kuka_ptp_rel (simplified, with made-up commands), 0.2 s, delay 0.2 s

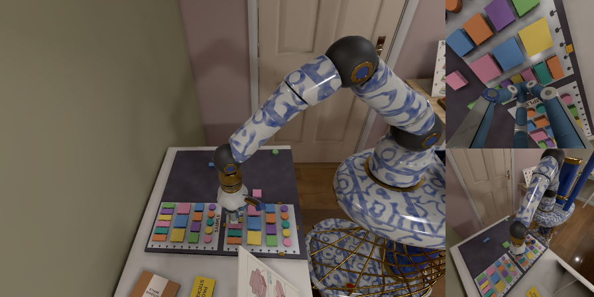R joints -17 41 -2 93 2 47 -16, 548 142 35, 0 0 -100, 86 51 0, 0, tips 0 -5 146, 8 2 146, -2 6 146. Torso joints 519. Base. Camera 473 565 715, 14 -72 -68, -99 -9 -11

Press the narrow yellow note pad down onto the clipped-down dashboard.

PTP_REL {A1 -0.03, A2 0.45, A3 0.02, A4 -0.07, A5 0.00, A6 -0.34, A7 0.04}
SET_thumb({thumb_x 0.0, thumb_y -7.0, thumb_z 4.0})
SET_index({index_x 8.0, index_y 5.1, index_z 6.0})
SET_middle({middle_x -7.1, middle_y 5.0, middle_z 6.0})
